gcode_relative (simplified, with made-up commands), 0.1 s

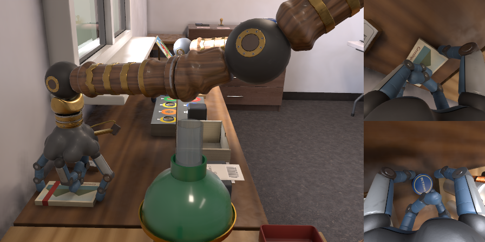R 891 -492 18, 42 -28 -86, -54 -84 0, 56, tips 0 -45 179, 47 0 179, -1 31 178, 26 0 113. L 822 299 17, 0 0 -100, -100 -8 0, 137, tips 0 59 178, -14 0 153, 0 -98 179, 26 0 113. Base. Camera 367 916 494, 27 -89 -37, -95 -30 2

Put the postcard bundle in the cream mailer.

T1 G91 G1 X0.0 Y0.0 Z0.0 A0.0 B0.0 C0.0 S38.1
T1 M100 (thumb) 0.0 2.2 -1.2
T2 G91 G1 X0.0 Y0.0 Z0.0 A0.0 B0.0 C0.0 S122.4
